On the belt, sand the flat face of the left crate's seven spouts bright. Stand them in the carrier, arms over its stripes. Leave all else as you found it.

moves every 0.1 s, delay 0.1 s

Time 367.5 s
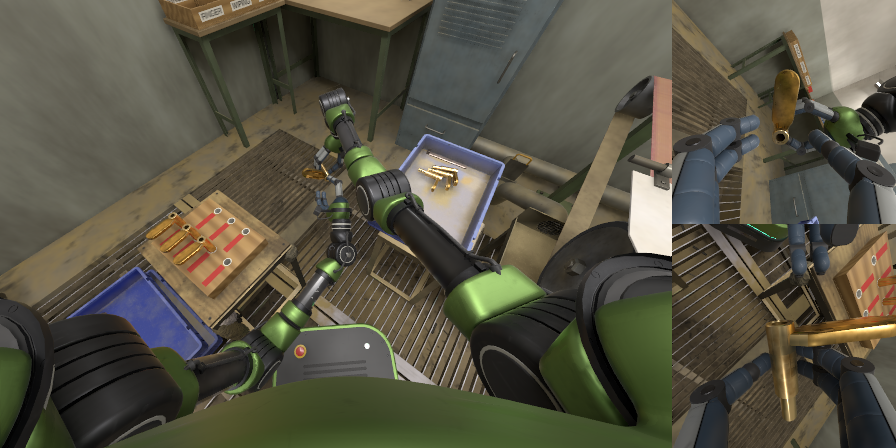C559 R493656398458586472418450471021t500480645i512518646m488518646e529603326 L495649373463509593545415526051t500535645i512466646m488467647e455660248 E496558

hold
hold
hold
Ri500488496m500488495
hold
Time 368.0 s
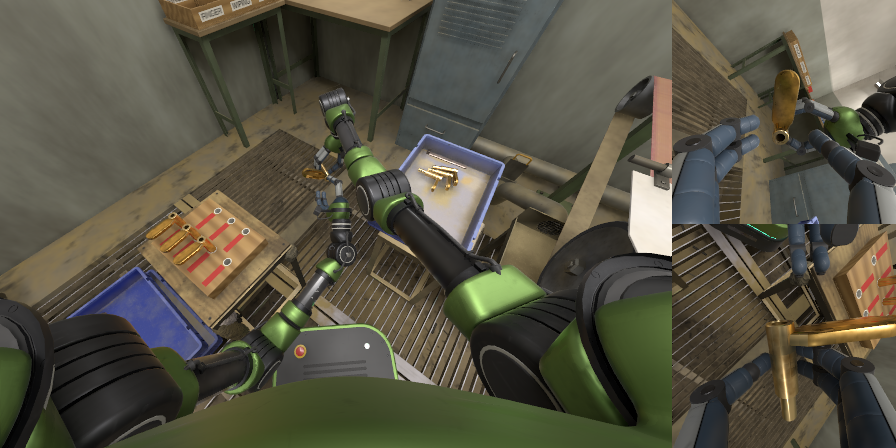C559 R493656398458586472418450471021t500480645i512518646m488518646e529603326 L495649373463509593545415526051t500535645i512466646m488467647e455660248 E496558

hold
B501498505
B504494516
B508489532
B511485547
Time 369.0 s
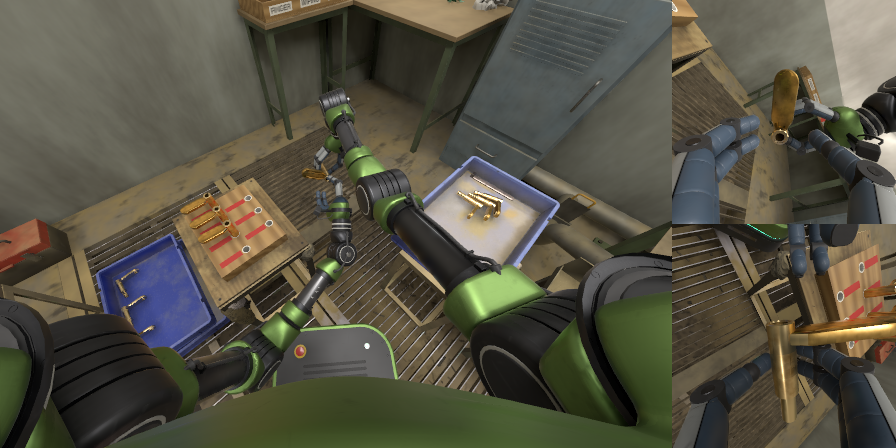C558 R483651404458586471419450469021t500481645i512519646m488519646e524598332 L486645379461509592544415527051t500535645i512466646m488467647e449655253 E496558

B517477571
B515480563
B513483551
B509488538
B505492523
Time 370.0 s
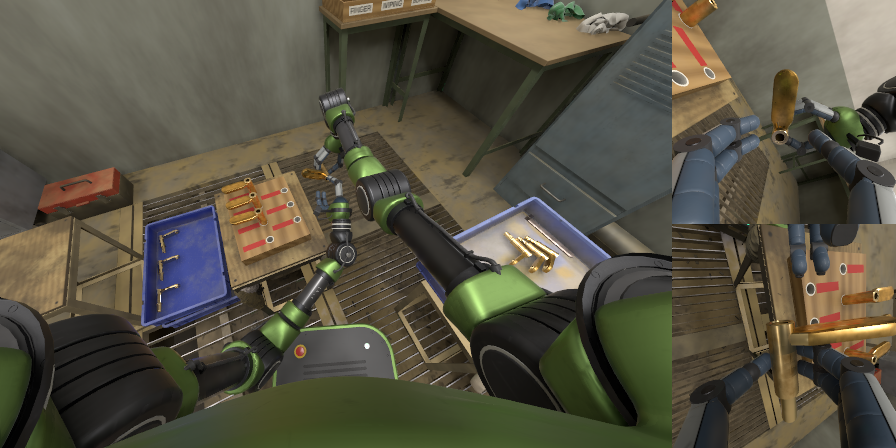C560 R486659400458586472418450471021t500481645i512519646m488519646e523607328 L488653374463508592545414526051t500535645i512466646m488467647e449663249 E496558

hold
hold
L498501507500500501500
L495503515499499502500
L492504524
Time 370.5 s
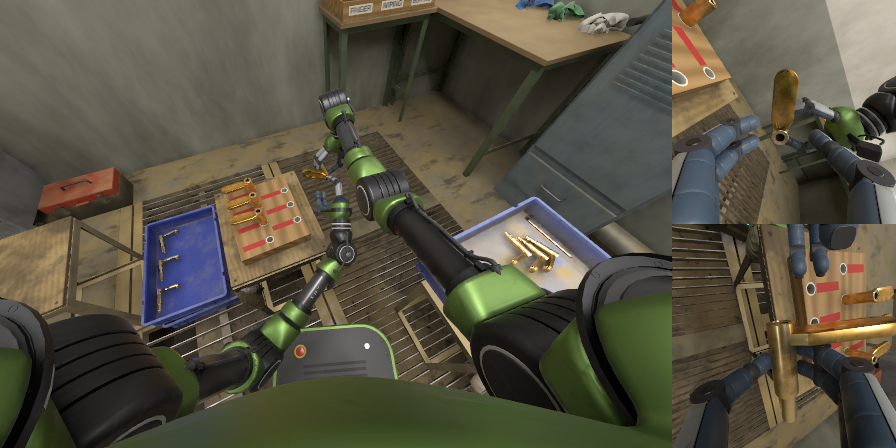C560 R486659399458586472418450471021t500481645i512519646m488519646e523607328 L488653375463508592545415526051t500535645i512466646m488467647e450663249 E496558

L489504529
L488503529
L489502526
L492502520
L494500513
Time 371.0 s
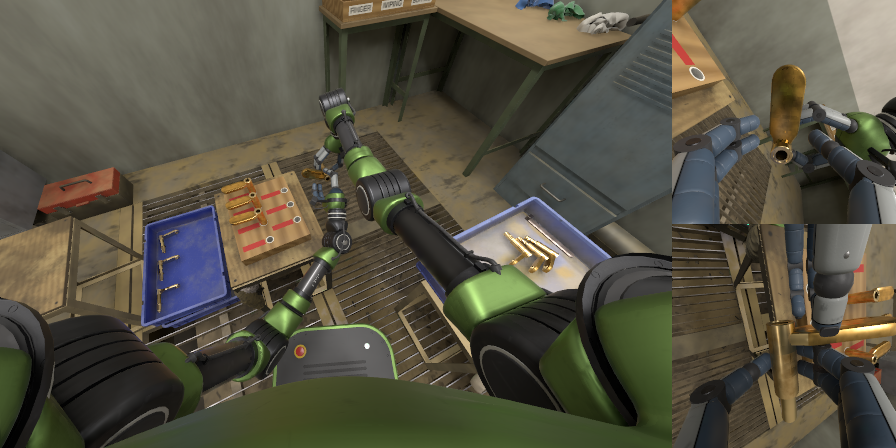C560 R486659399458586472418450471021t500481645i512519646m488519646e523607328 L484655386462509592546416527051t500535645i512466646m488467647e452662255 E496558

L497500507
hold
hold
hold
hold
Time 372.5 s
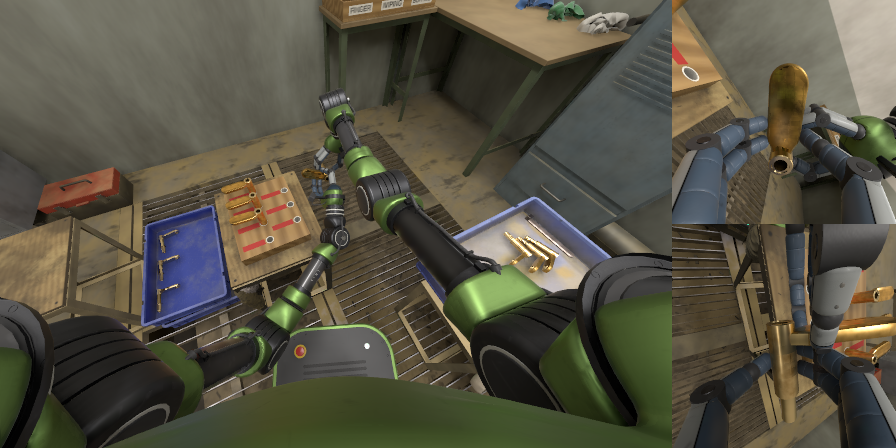C560 R486659399458586472418450471021t500481645i512519646m488519646e523607328 L483655388462509592546416527031t500524646i512475647m488477647e453662257 E496558

Lt500476489i500519494m500519493
Lt500468483i500526490m500526489
Lt500469484
Li500527490m500527489
Lt500471486
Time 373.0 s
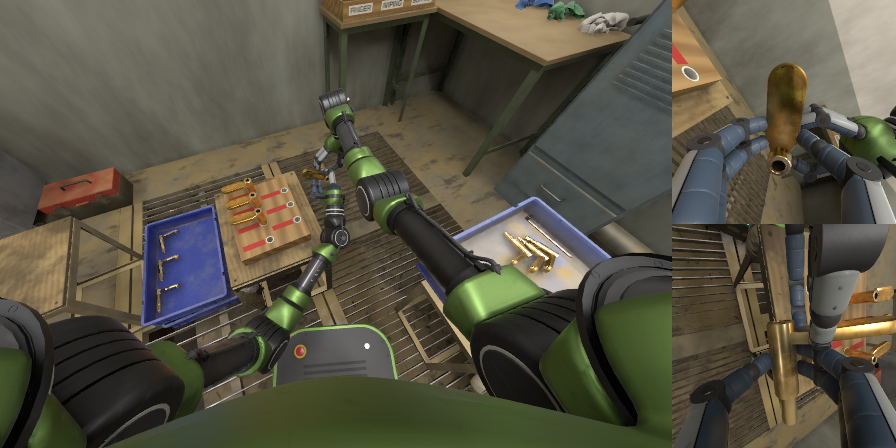C560 R486659399458586472418450471021t500481645i512519647m488519646e523607328 L483655389462509592546416527027t500521644i512476646m488477646e453662258 E496558

hold
L500499499500500501500
hold
hold
hold
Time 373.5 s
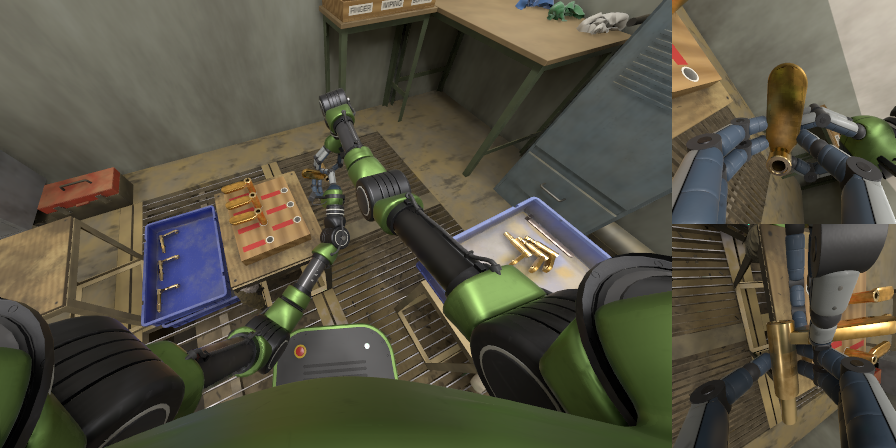C560 R486659399458586472418450471021t500481645i512519647m488519646e523607328 L483655389462509592547416527027t500521644i512476646m488478646e453662258 E496558

hold
hold
hold
hold
hold
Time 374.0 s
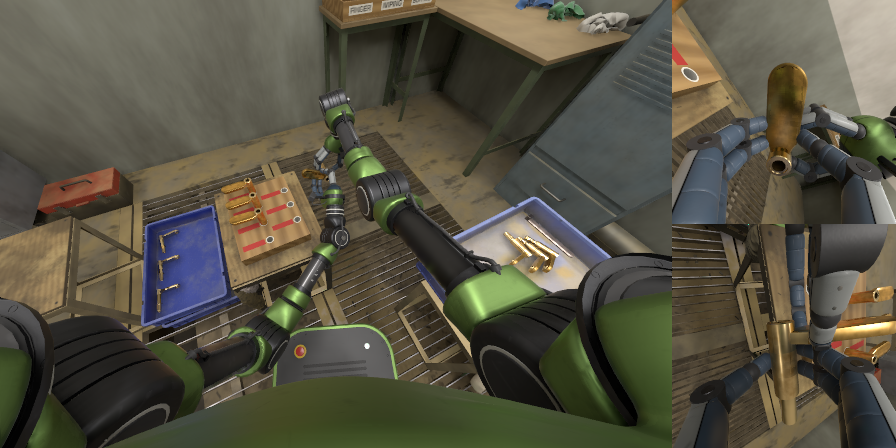C560 R486659399458586472418450471021t500481645i512519647m488519646e523607328 L483655389462509592547416527027t500521644i512476646m488478646e453662258 E496558

hold
hold
hold
hold
hold
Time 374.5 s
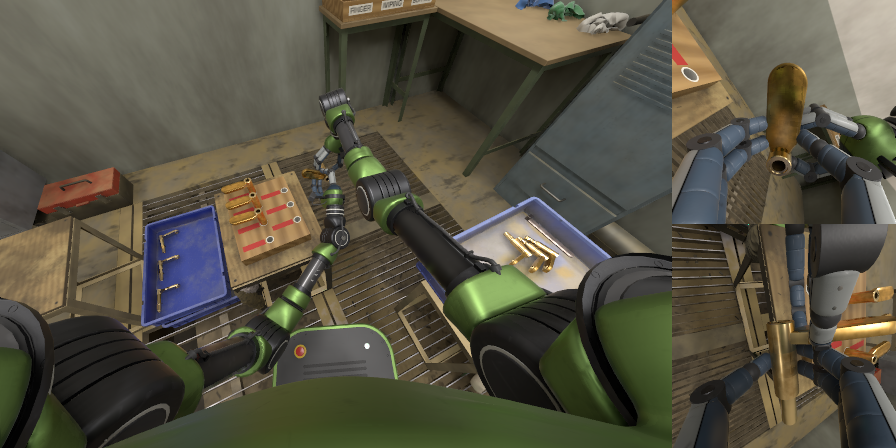C560 R486659399458586472418450471021t500481645i512519647m488519646e523607328 L483655389462509592547416527027t500521644i512476646m488478646e453662258 E496558

hold
hold
hold
hold
hold
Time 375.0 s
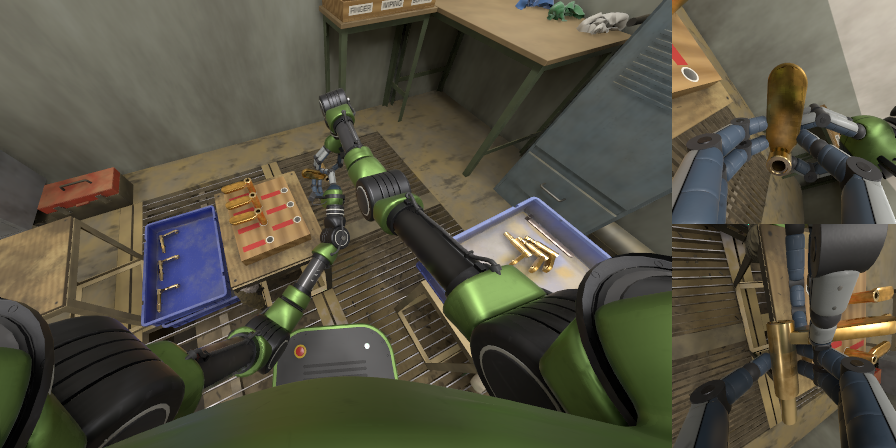C560 R486659399458586472418450471021t500481645i512519647m488519646e523607328 L483655389462509592547416527027t500521644i512476646m488478646e453662258 E496558

hold
Ri500486495m500488496
Lt500472487i500527489
hold
hold
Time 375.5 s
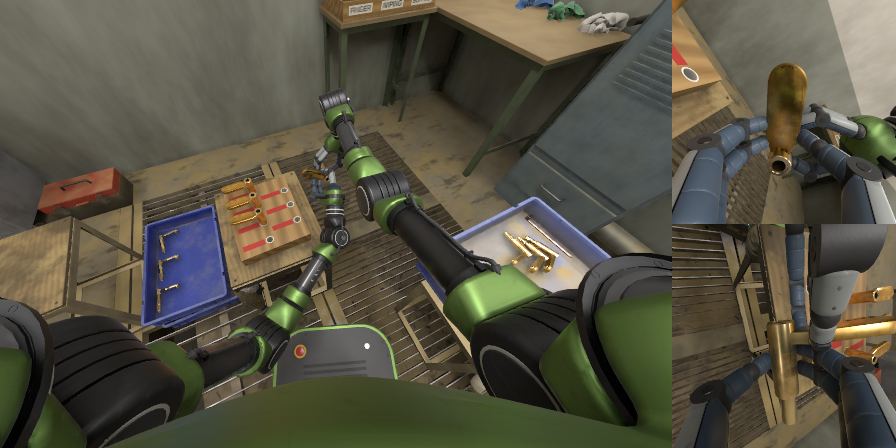C560 R486659399458586472418450471021t500481645i512519646m488519646e523607328 L483655389462509592547416527027t500521644i512476646m488478646e453662258 E496558

R501499499t500510497i500491497m500492498 Lt500474489i500526490m500526490
Rt500502499i500498499m500498499 Lt500477491i500523491m500523491
Rt500499500i500501500m500501500 Lt500478492i500522492m500522492
Rt500498500i500502500m500502500 Lt500479492i500520492m500520492
Rt500497500i500503500m500503500 Lt500480493i500519493m500519493
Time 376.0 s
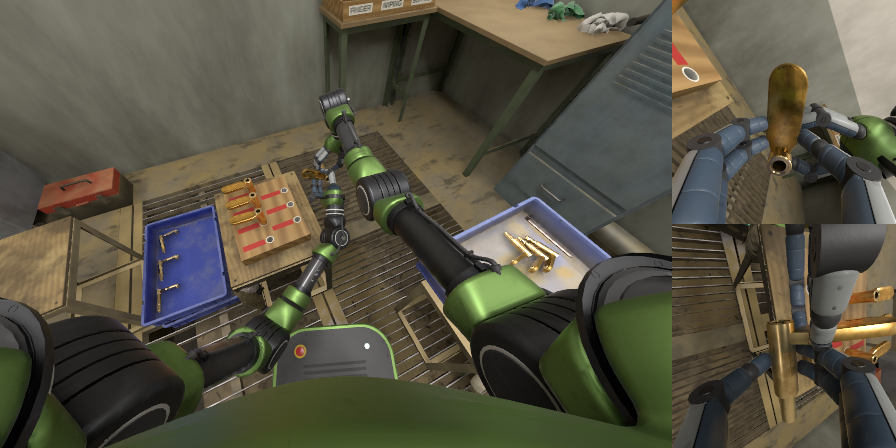C560 R486659400458586472418450471025t500478645i512521647m488520646e523607328 L483655389462509592547416527028t500522645i512476646m488478646e453662258 E496558

R500499498t500495500i500506500m500505500
Rt500493500i500506500m500506500 Lt500481493i500518494m500518494
Rt500495500i500505500m500505500
R500499498
Li500517494
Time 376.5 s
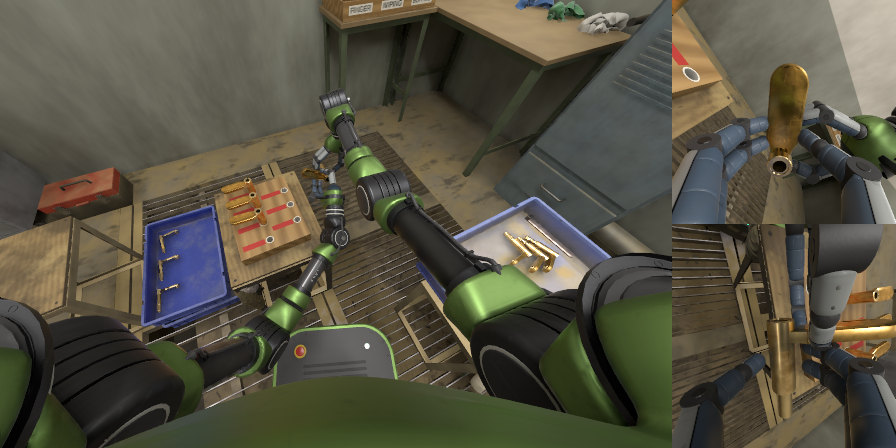C560 R486659399458586472418450471039t500471645i512527647m488527646e523607328 L483655388462509592547416528028t500522645i512476646m488478646e453662257 E496558

Lt500481493m500517494
Rm500501500
hold
hold
R502495500 L500499498
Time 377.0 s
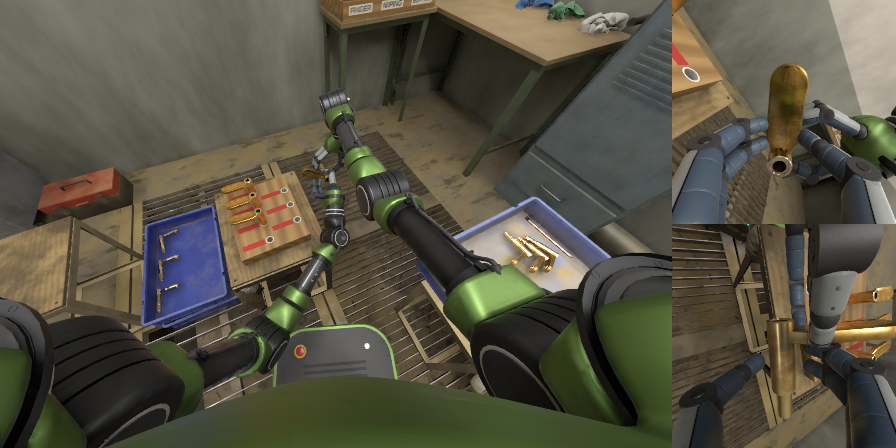C560 R486659399458586472418450471040t500471645i512528647m488528646e523607328 L483655389462509592547416528028t500522645i512476646m488478646e453662257 E496558

R508485503 L498502498
R515478507500503501500 L497505496
R523483510499509505500 L494509495
R529494510497515509500 L493512494
R532505510496520512500 L492513495500499498500
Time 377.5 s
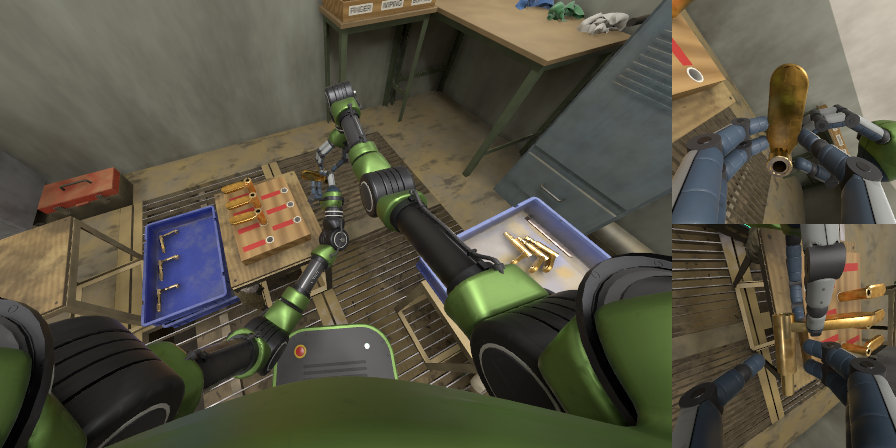C560 R491655402454585473418448475040t500471645i512528647m488528646e525606329 L482657388462509592547416528028t500522645i512476646m488478646e452662257 E496558

R532511509496522514500 L492512496499498497500
R532514508495523514500 L492508497498497496500
R532514507495523514500 L493504498498497495500
R532514506495523513500 L494501499497497495500
R533513506496523513500 L495498500497497495500
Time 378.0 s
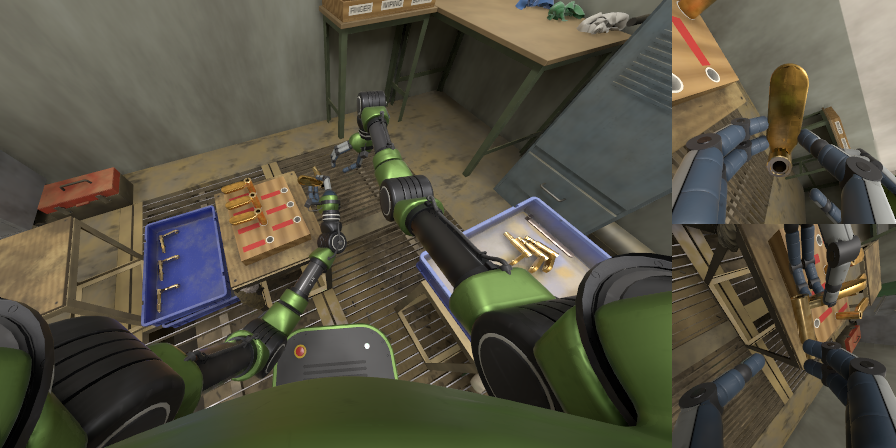C560 R502659406434574485425434501040t500471645i512528647m488528646e537612329 L479662387460513591542415531028t500522645i512476646m488478646e451662255 E496558

R533513505496523513500 L496497501497497495500
R534512505495523513500 L496496501497496495500
R534511504495524513500 L496496501497496495500
R535510504495524513500 L496495501497497495500
R535510503495524513500 L497495501497497495500
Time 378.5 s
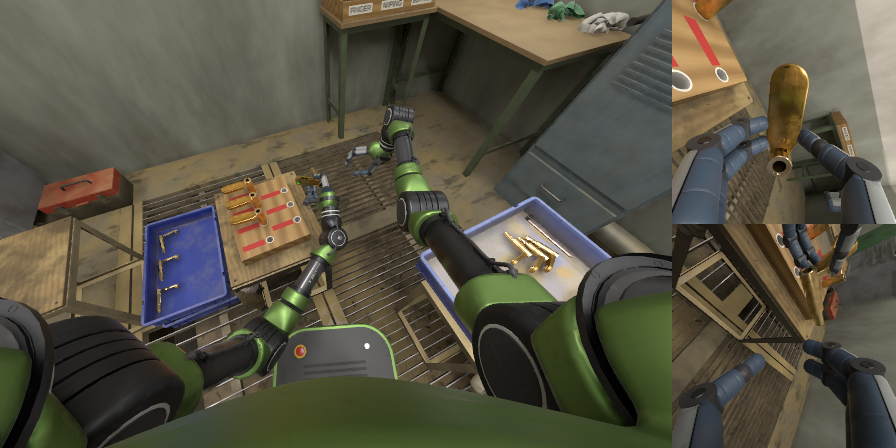C560 R515664409421561503442423527040t500471645i512528647m488528646e549620326 L477662387457520588535414537028t500522645i512476646m488478646e452662256 E496558

R536509503494523513500 L497495501497497495500
R536508501494523512500 L497495501497497495500
R537507501494523512500 L496495500496498495500
R538507500494523512500 L496495500496498495500
R538506499494524513500 L496495500496498495500
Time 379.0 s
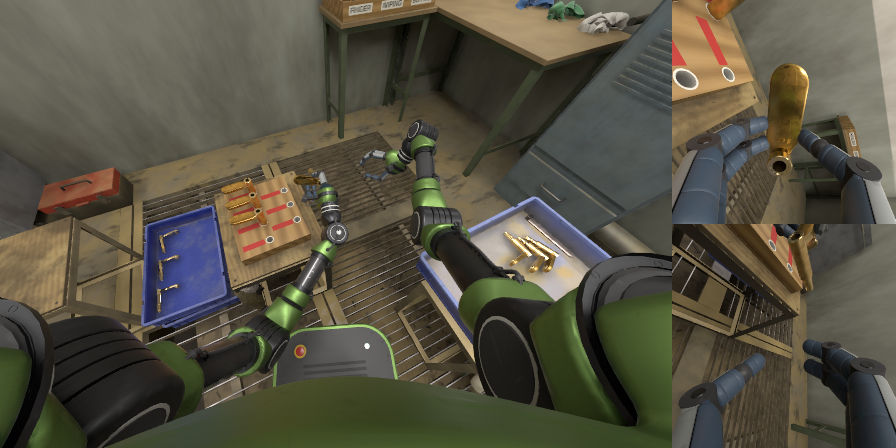C560 R528667411416548525467418547040t500471645i512528647m488528646e559628320 L476661388455527585528414542028t500522645i512476646m488478646e452662258 E496558

R539506498494524513500 L496495500497497495500
R540505497493523513500 L496495500497497495500
R540505496493523513500 L496494500497498495500
R541504496493523513500 L496495500496498495500
R541504494493523512500 L495495500496498495500
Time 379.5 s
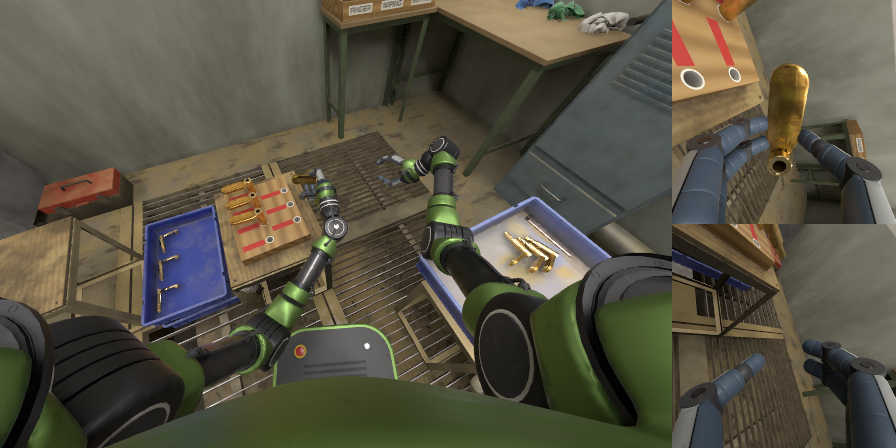C560 R544670411420538547498420560040t500471645i512528647m488528646e567635312 L474659388455535582521414547028t500522645i512476646m488478646e453661259 E496558

R541504493493523512500 L495496499496498495500
R541503492493523513500 L494495499496498495500
R541503491493523513500 L494496499496498495500
R541503490493522513500 L493496499496498495500
R542502489493522513500 L493496499496498495500
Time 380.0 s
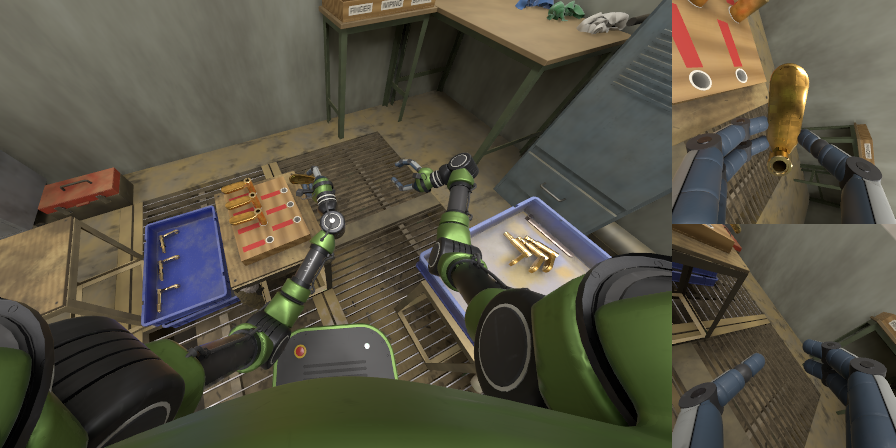C560 R560671409432531567530429563040t500471645i512528647m488528646e572642303 L472659388455543579514416553028t500522645i512476646m488478646e453661260 E496558

R542502487492522514500 L492496499496498495500
R542501486492522514500 L492495499496498495500
R541501485492523514500 L492495499496497495500
R541501484493523513500 L492495498496497495500
R541501484493522513500 L492496498496498495500
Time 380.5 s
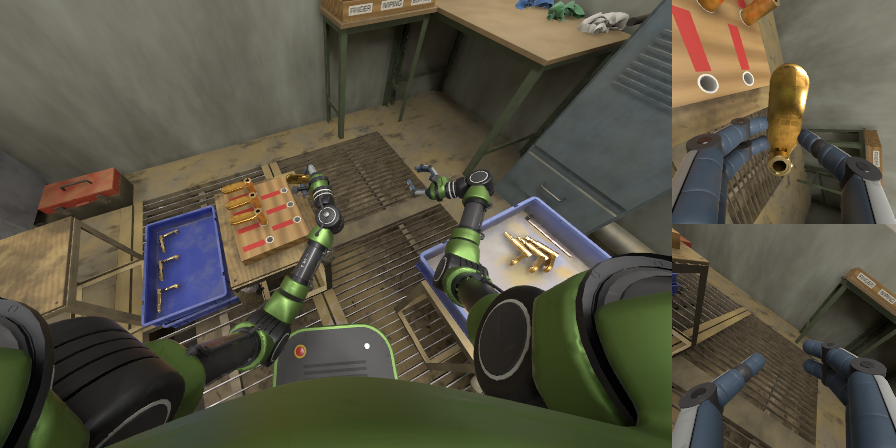C560 R576672405449528581560443557040t500471645i512528647m488528646e575647294 L469658388456550574507419558028t500522645i512476646m488478646e453661261 E496558

R540501483493522513500 L491496498496498495500
R536500484493520512500 L492496499496498496500
R530499485494517510500 L492497499497498497500
R523499488495513508500 L494497499498499497500
R516499492497509506500 L495497499499499498500
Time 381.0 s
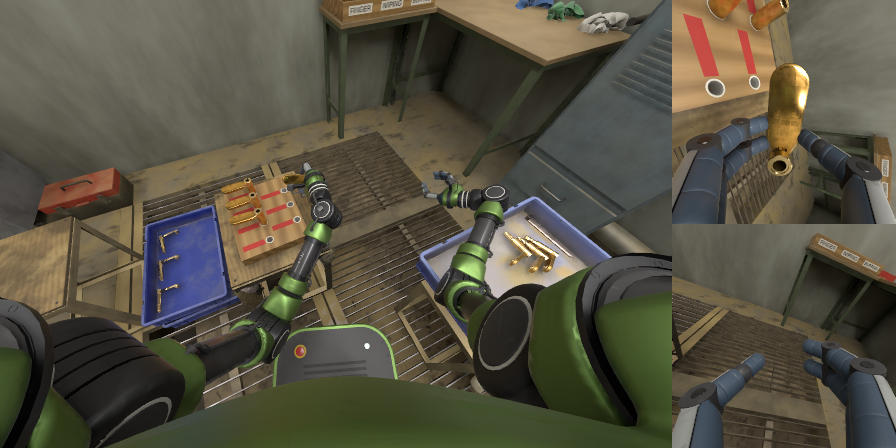C560 R591673400468530590581459543040t500471645i512528647m488528646e576652285 L466657388457557570500422563028t500522645i512476646m488478646e453660262 E496558

R509499495498506503500
R504499497
hold
hold
hold
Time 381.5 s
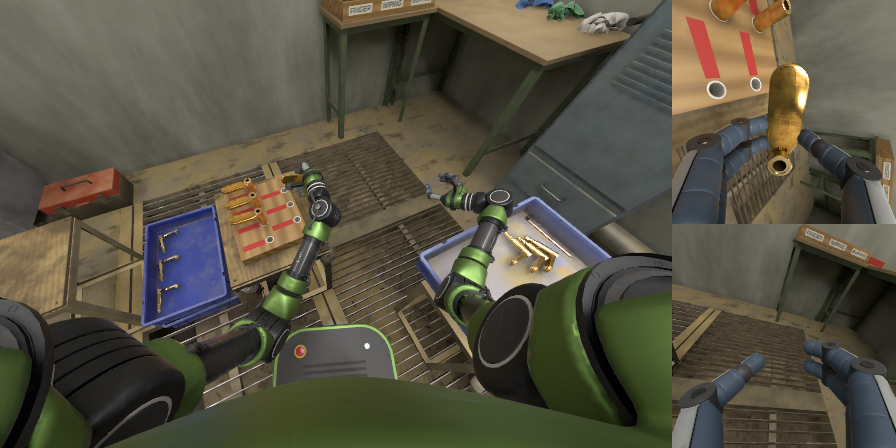C560 R595673398473531591585463538040t500471645i512528647m488528646e576653283 L466657388457558569499423564028t500522645i512476646m488478646e453660263 E496558

hold
hold
hold
L499498498
hold
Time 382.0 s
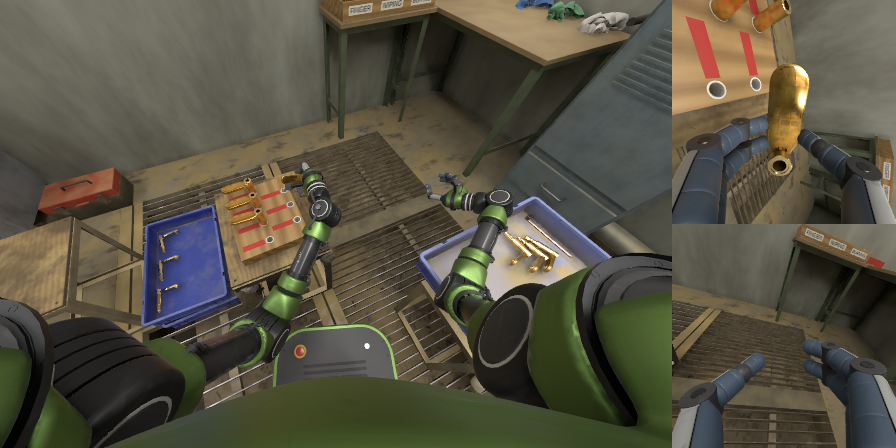C560 R595673398473531591585463538040t500471645i512528647m488528646e576653283 L466657388457558569499423564028t500522645i512476646m488478646e453660263 E496558

hold
hold
hold
R503498498500502502500 L499497499500500499500
R507498496499504503500 L498497499
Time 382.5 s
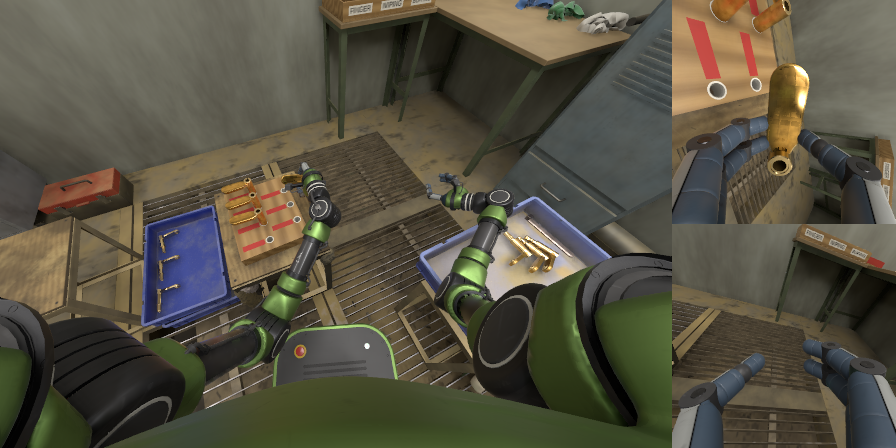C560 R595673398473531591585463538040t500471645i512528647m488528646e576653283 L465657388457558569499423564028t500522645i512476646m488478646e453660263 E496558

R514498493498508505500 L496496499499499497500
R520498489496512507500 L495496499498499497500
R527499485494516510500 L493496499497498496500
R531499482493519511500 L492496499496498496500
R535497480493521512500 L491496499496498496500
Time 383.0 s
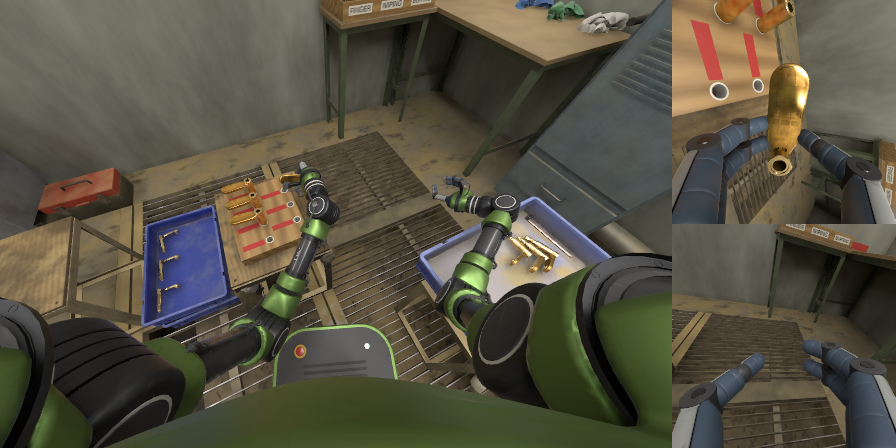C560 R602673395482533593592472528040t500471645i512528647m488528646e576655280 L464657388459561567495425566028t500522645i512476646m488478646e453660263 E496558

R535497479492522513500 L491495499496498495500
R536496478492523513500 L491495499496498495500
R535496478492523513500 L491495500496498495500
R534496478493523513500 L490495500496498495500
R533496478493523513500 L490495500496498495500
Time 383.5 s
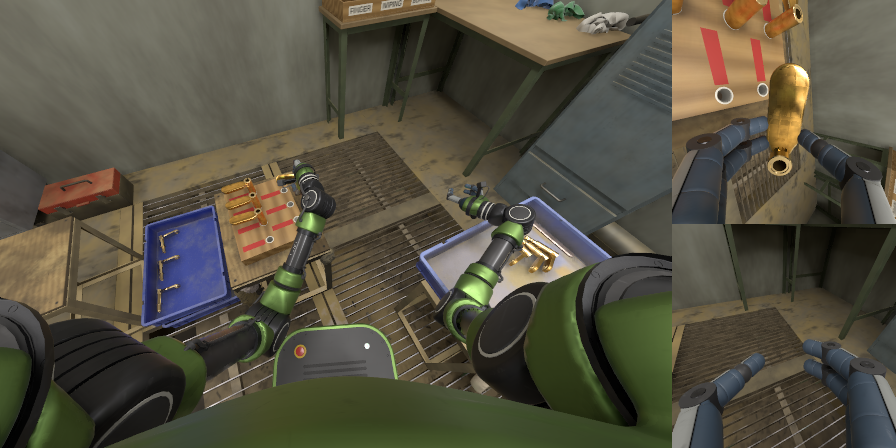C560 R616672387503542591600490501040t500471645i512528647m488528646e575657273 L461656388461568562489429570028t500522645i512476646m488478646e453660266 E496558

R533496478493523513500 L490495499496498495500
R532495478493522513500 L490495499496498496500
R533495478493523513500 L490495500496498496500t500482494
R532495479493523513500 L490494500496498496500
R532495479494523513500 L490494500496498495500
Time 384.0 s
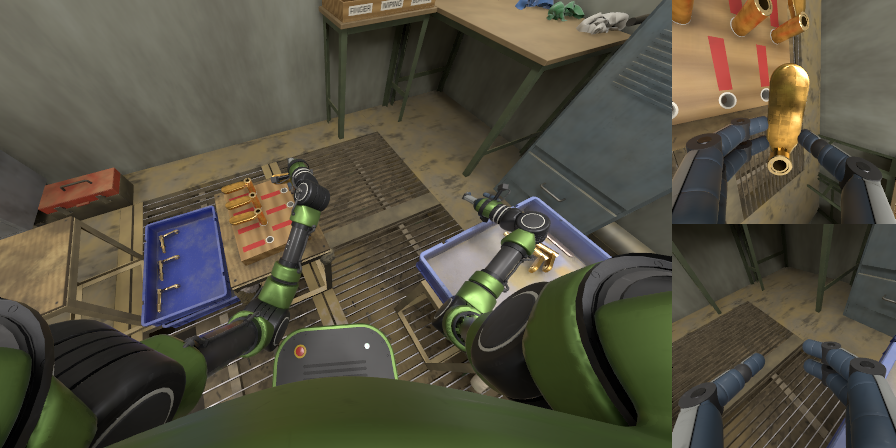C560 R629671379521553582596507472040t500471645i512528647m488528646e574659269 L457655388463574557483435574028t500523645i512477646m488478646e452659268 E496558

R531495479494523513500 L490494500495498495500
R531496480494523513500 L490494501495498495500
R532496480494523513500 L491493501495498495500
R532496481495523513500 L491493501496498495500
R532497482495523513500 L491493500496498495500
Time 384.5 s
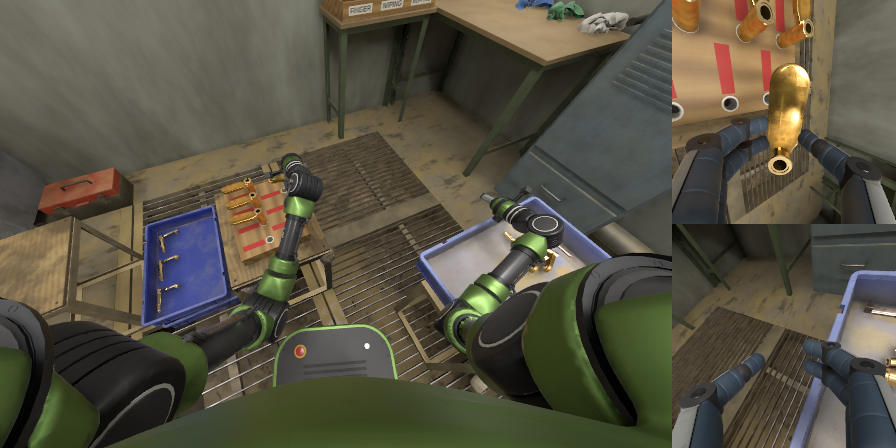C560 R642671371533564569580519444040t500471645i512528647m488528646e575659267 L454654389467579551477441577028t500523645i512477646m488478646e452657272 E496558

R531497482495523513500 L490492500496498495500
R532498483495523513500 L491491500496498495500
R532500483495523514500 L490491501496498495500
R532501484495523514500 L490492501496498495500
R532502484495523514500 L490491501496498495500
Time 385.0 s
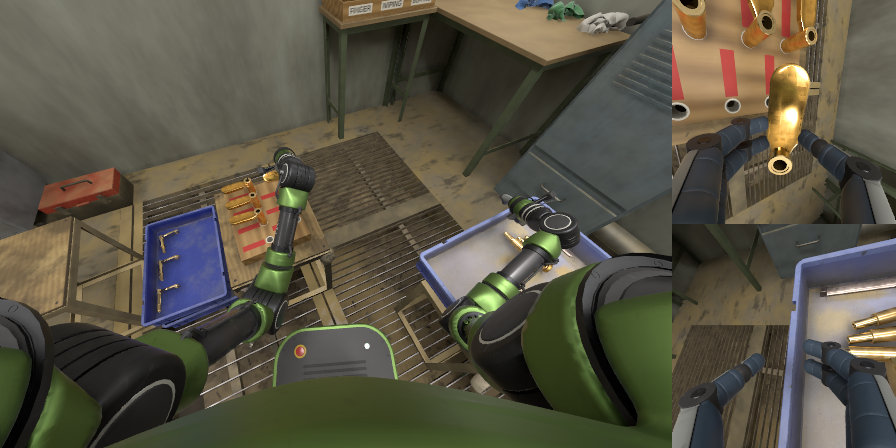C560 R655671364539575553556527421040t500471645i512528647m488528646e578658268 L450651389471584545471447580028t500523645i512477646m488478646e452656276 E496558

R532503485494523514500 L491492501495499496500
R532504485494523514500 L491491500495499495500
R531505486494523514500 L490491501495499495500
R531506486495523514500 L490491500496499495500
R531506486495523514500 L490491500496499495500
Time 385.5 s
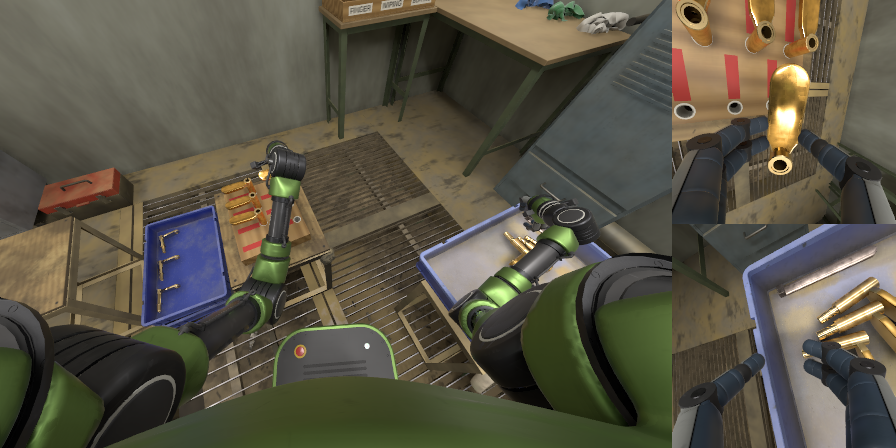C560 R667673359537586535524528407040t500471645i512528647m488528646e584655272 L447649390476589539467455583028t500523645i512477646m488478646e451653281 E496558

R531506486495523513500 L490491500496499495500
R530506486494523513500 L490490500495499495500
R529506486494523513500 L489491500495499495500
R529506485494523513500 L489491500495499495500
R528505485494523513500 L490492500496499495500
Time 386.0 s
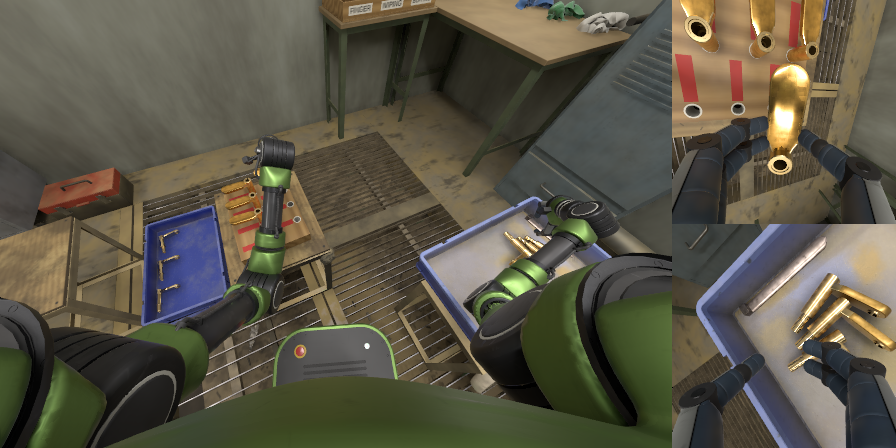C560 R679677353528594518490522403040t500471645i512528647m488528646e592649276 L443647390481593533463462585028t500523645i512477646m488478646e449651286 E496558

R528505485494523513500 L489493500496499495500
R527505485494523512500 L489495500496499495500
R526505484494523512500 L489499499495500495500
R525505484494524511500 L491506499
R524506483494524511500 L494511499
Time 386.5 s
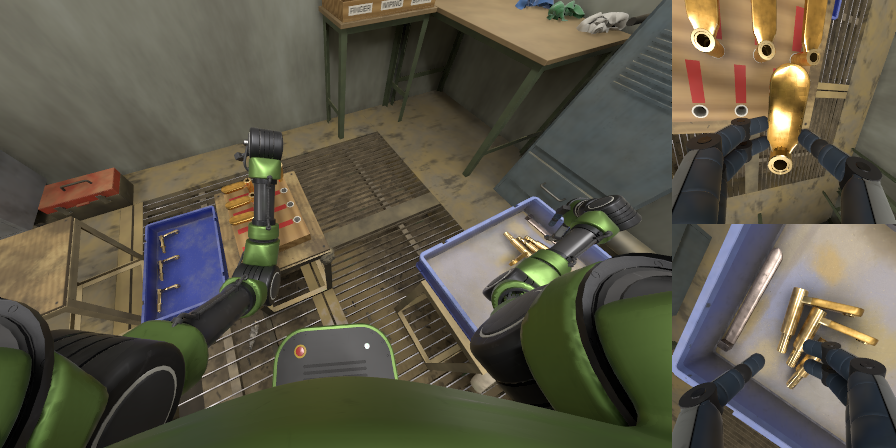C560 R689680347514599504458509410040t500471645i512528647m488528646e602641281 L439646390487595527460470587028t500523645i512477646m488478646e447649290 E496558

R523508482493524510500 L497515499499500499500
R521512482493523509500 L498516499
R515521485494518507500 L499515498
R508529490 L499513499
R503525494498505502500
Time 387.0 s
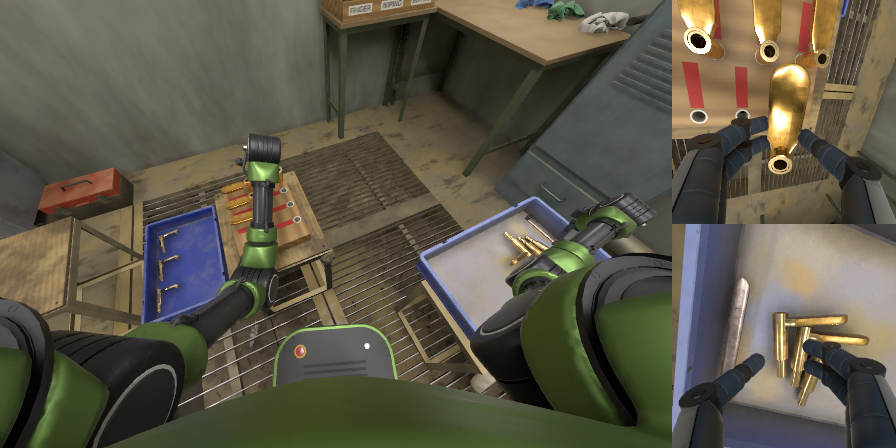C560 R697685341501600493433495426040t500471645i512528647m488528646e611631285 L438652390488596525460472587028t500523645i512477646m488478646e445650289 E496558

R501515497 L500503499
hold
R499501499
hold
hold
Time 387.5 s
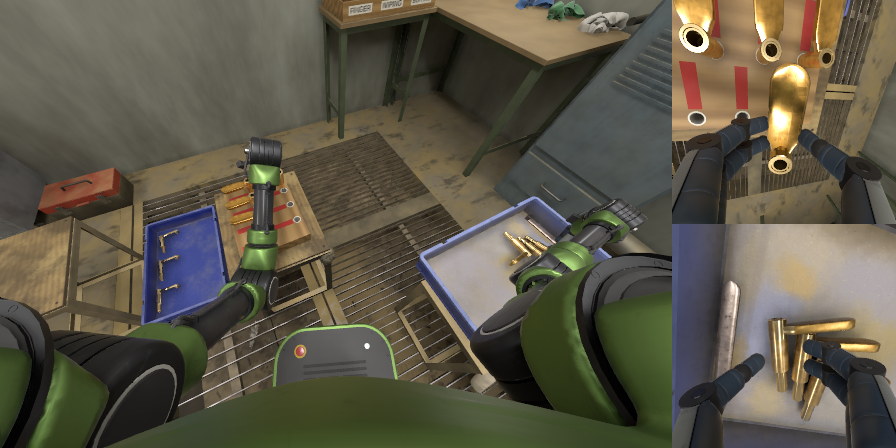C560 R697690340500600491431494428040t500471645i512528647m488528646e613629285 L438654390488596525459472587028t500523645i512477646m488478646e445650287 E496558

Lt500481493m500516495
L499498499
hold
hold
hold
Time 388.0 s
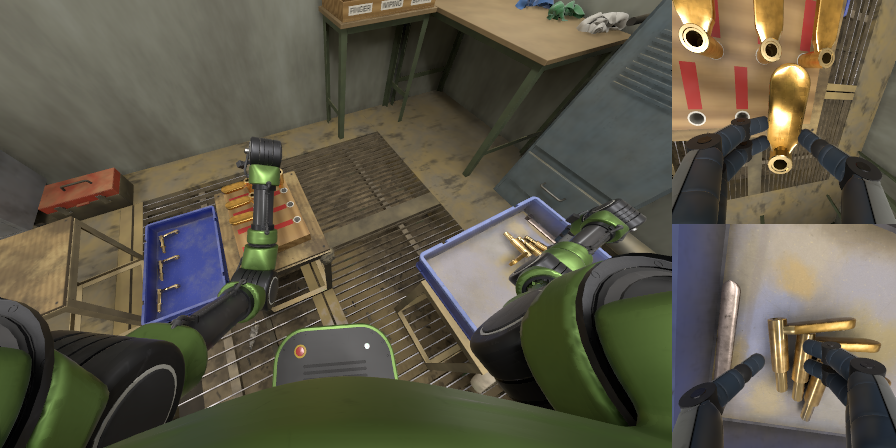C560 R697690340500600492431494428040t500471645i512528647m488528646e613630285 L438654390488596525459472587028t500523645i512477646m488478646e445650287 E496558

hold
hold
hold
hold
hold
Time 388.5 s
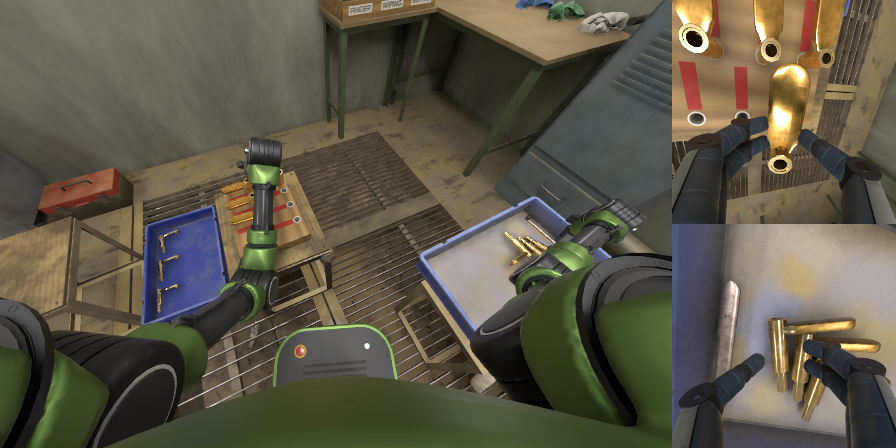C560 R697690340500600492431494428040t500471645i512528647m488528646e613630285 L438654390488596525459472587028t500523645i512477646m488478646e445650287 E496558

hold
hold
hold
hold
hold
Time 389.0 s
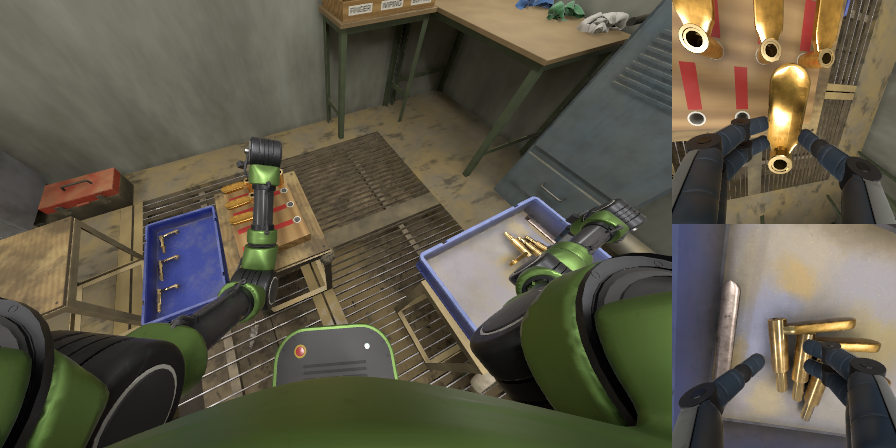C560 R697690340500600492431494428040t500471645i512528647m488528646e613630285 L438654390488596525459472587028t500523645i512477646m488478646e445650287 E496558

hold
hold
hold
hold
hold
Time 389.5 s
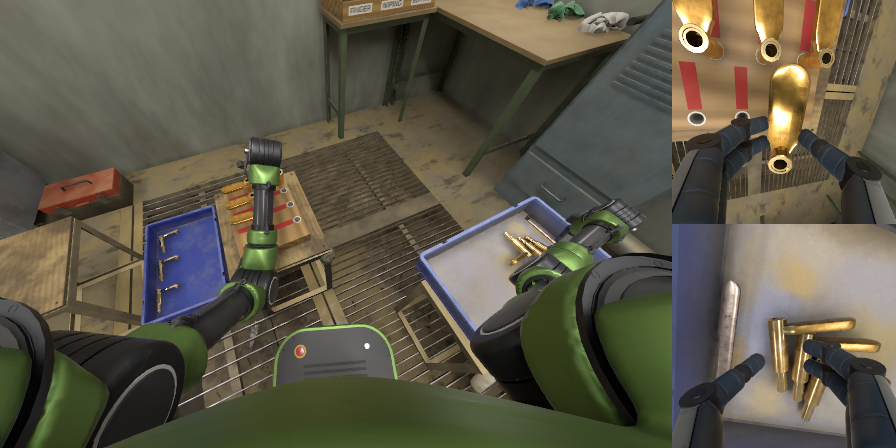C560 R697690340500600492431494428040t500471645i512528647m488528646e613630285 L438654390488596525459472587028t500523645i512477646m488478646e445650287 E496558

hold
R500502502502500501500 L499508503502499498500
R501507504504500503500 L499516506502499497500
R501514504 L499521506502499497500
R500520502503500502500 L499518503
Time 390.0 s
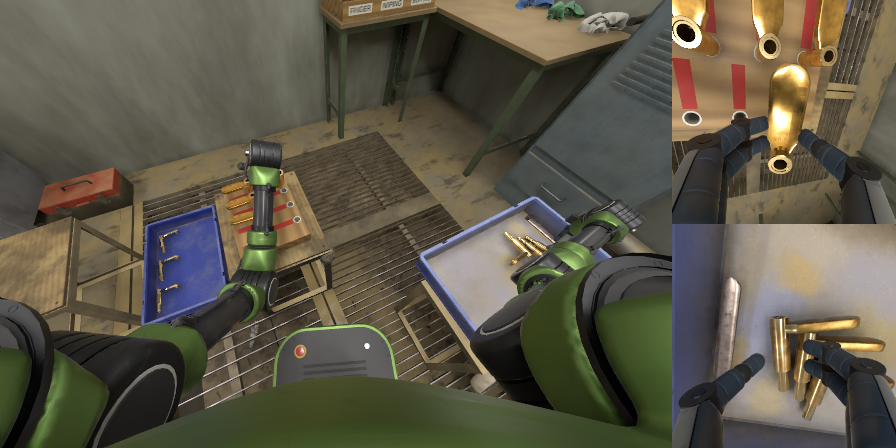C560 R698692341498600494431494427040t500471645i512528647m488528646e613629285 L438657391490596526458472586028t500523645i512477646m488478646e445651287 E496558

R500523500 L499513500
R499523499 L500508499501500499500
R499520499 L500504498
R499517499 L501502496
R498515498m500504502 L502501495
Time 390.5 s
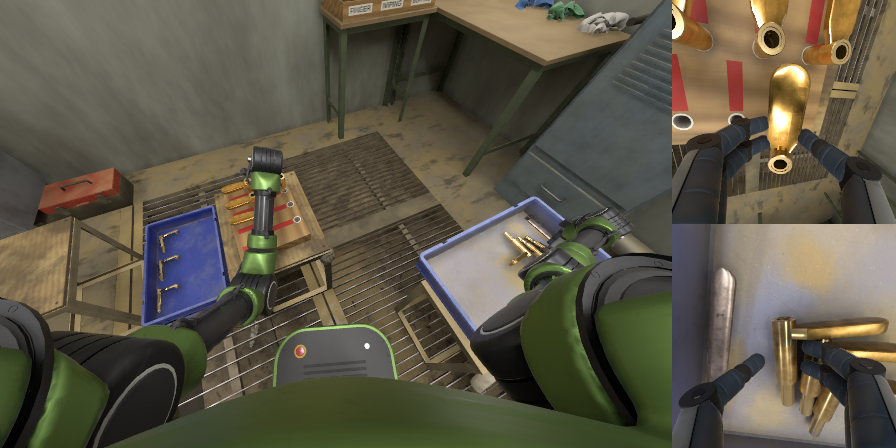C560 R698699342497600496431495427038t500471645i512527646m488524645e616626286 L438662392491596527458472586028t500523645i512477646m488478646e445652285 E496558

R497515497 L503501494
Rm500507502 L502501495
Rm500506501 L501501496
L499502500498500499500
Rm500506501 L498502503495500498500
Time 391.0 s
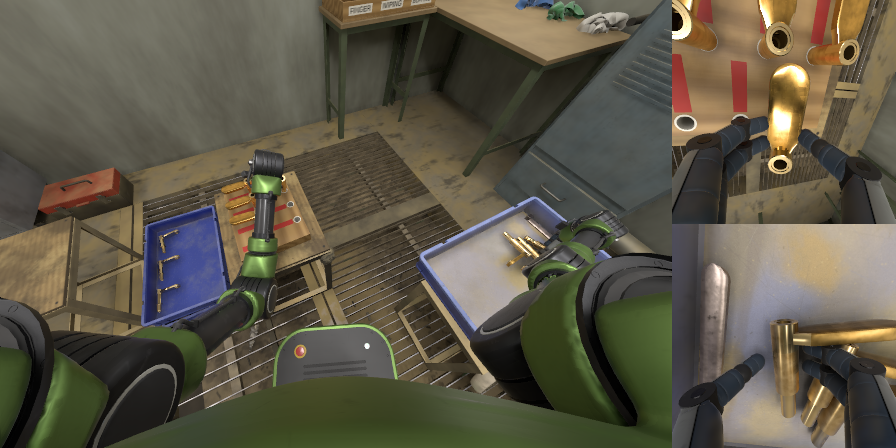C560 R698703342497600495431494427039t500471645i512528647m488526646e617624287 L439663390491596527458472586028t500523645i512477646m488478646e445653283 E496558

L497501504495500497500
L498499502
Rm500505501
hold
hold
